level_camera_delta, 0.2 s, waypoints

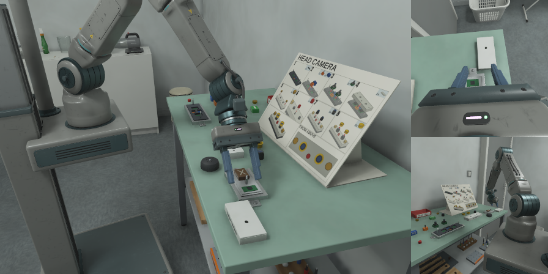R 81 371 566, 15 76 -64, -97 0 -23, 53. Base. Camera 444, -1 43 90, 100 2 0

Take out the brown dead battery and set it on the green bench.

R503500556500500500495 B500500500
